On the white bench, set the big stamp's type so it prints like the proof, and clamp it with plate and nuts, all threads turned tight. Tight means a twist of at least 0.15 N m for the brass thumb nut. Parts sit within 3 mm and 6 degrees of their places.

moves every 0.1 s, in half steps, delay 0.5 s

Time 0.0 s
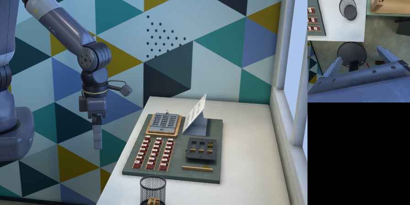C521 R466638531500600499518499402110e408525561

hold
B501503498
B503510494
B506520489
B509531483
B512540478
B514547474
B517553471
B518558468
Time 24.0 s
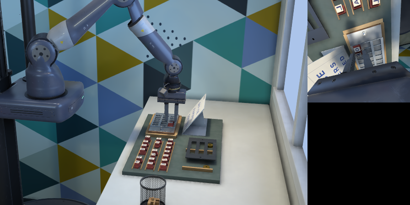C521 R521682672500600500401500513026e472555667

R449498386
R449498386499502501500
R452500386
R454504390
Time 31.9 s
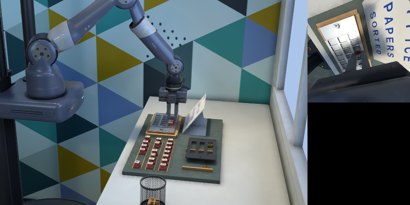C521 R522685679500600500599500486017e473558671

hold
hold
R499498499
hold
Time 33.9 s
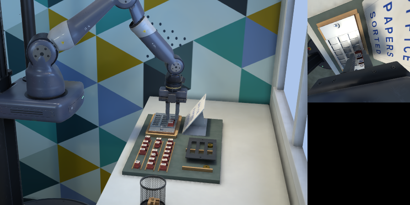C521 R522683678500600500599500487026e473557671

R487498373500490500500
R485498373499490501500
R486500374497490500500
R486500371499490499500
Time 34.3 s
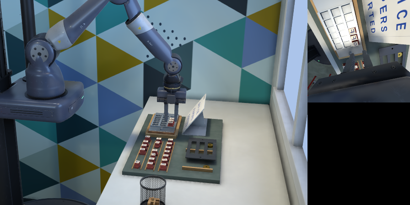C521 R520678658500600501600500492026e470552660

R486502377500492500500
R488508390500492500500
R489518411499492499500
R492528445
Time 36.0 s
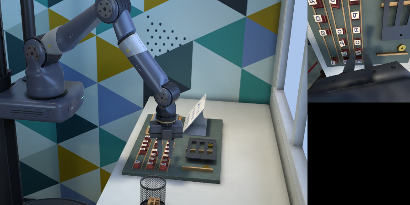C521 R514687599500600500600500508026e468562623

R499518501501498499500
R499512499
R499506499500500500500
hold
hold
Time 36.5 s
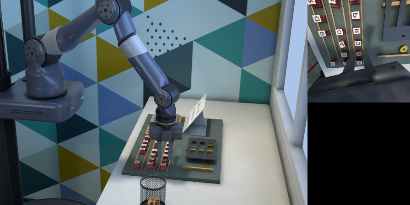C521 R514689600500600500600500508026e469563623

R499498501500500500486
hold
hold
hold
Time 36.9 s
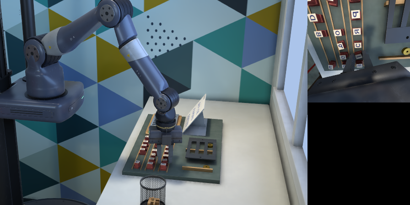C521 R514692600500600500600500509026e470565622

hold
hold
R497482500
R499462501
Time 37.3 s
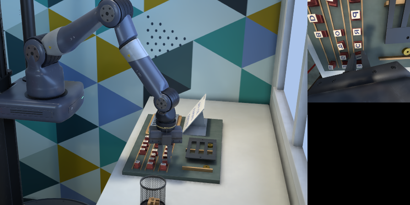C521 R514692600500600500600500509017e470565622

R500440517500502500500
R503428542500504500500
R505444578500508500500
R508470606500510500500
R510490619500508500500
R513496621501508501500
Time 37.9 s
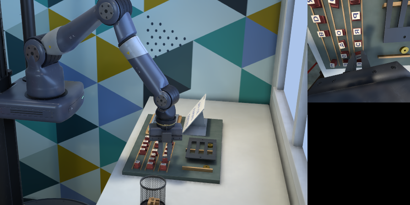C521 R514688600500600500600500509017e469562623

R511500620501510501500
R511498623501510499500
R510498622501508499500
R510498619500508500500
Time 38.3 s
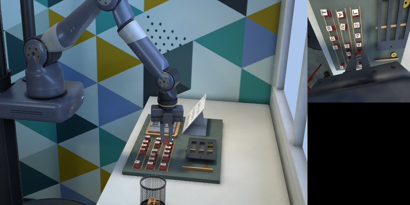C521 R516677615500600500600500503017e466553634

R511500620500510500500
R513500619503510500500
R511500606503508500500
R507504590500506500500
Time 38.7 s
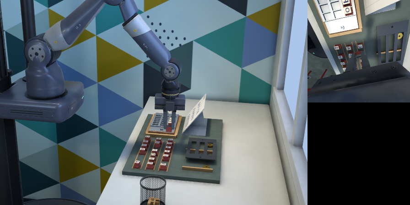C521 R519677642500600500600500497017e468551650

R503514559500504500500
R502522530501504499500
R500520508
R499512501
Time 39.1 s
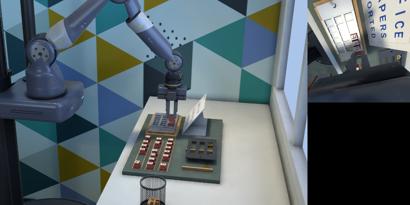C521 R522677669500600500599500490017e470552665

R499506499
R497504497
R497502497
hold
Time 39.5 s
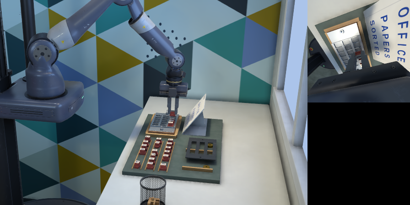C521 R523680683500600500599500486017e471555673

R499500499
hold
hold
hold
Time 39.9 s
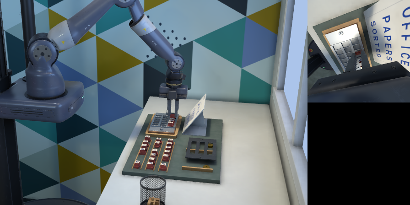C521 R523682683500600500599500485017e472557674

hold
R499500499500498500500
R499504499
R499508499500498500500
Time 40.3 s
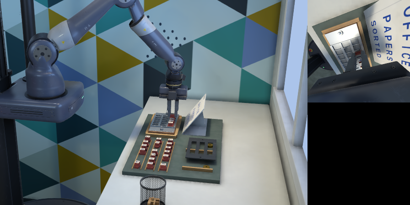C521 R523683683500600500599500485017e472557674

R499506499
R499506499
R499506499
R499504499
R499504499
R499504499
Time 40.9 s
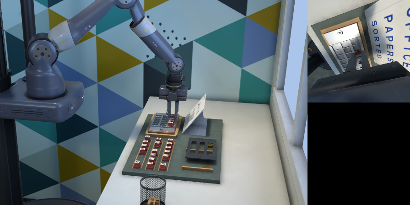C521 R523684683500600500599500487017e473558674

hold
R499500499
hold
hold
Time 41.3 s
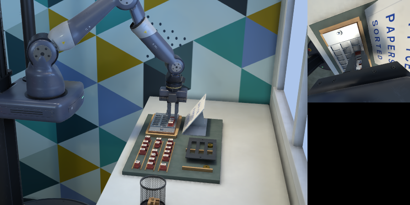C521 R523685683500600500599500487017e473559674

R499500499500500500510
R499500499500500500504
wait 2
R499488499500500500505
R499472499
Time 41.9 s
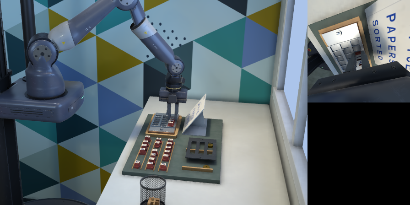C521 R523686683500600500599500487017e474559674

R496462479
R492464442
R489476405
R487488384
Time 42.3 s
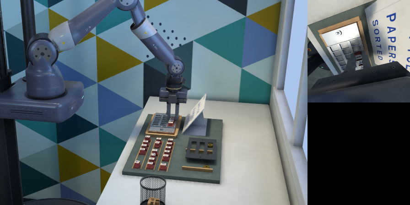C521 R523686683500600500599500487021e474560674

R487496379
R486498377500502500500
R486500374
R486500374
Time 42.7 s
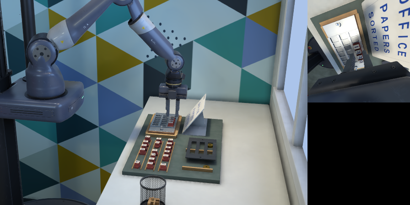C521 R522679675500600500599500487026e471555670

R487498379
R486498377
R486504386
R488514398
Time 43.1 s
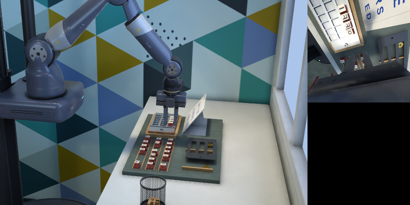C521 R519678648500600500599500486026e470552655

R492522428499502499500
R495528459
R498526484
R499520496
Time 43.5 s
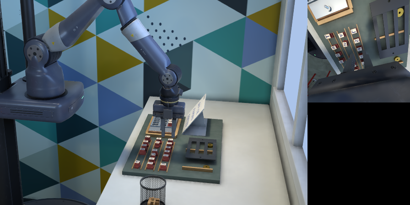C521 R517679621500600500599500486026e468553639

R497512500
R499506501500500500500
R499502501
R499502501
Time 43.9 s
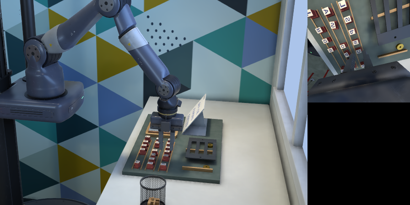C521 R515684607500600500599500485026e468558629

hold
hold
hold
hold
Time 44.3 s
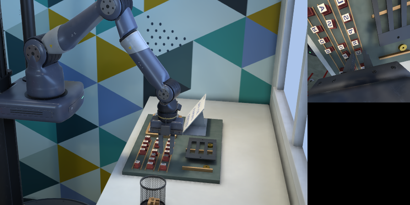C521 R515687607500600500599500485026e469560628

R499506501
R499514504
R497520503
R499520501
R499514499
hold
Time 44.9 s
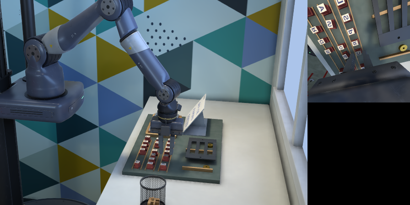C521 R515687607500600500599500485026e470560628

R499500501
R499500501500498500486
hold
R499498499500500500500
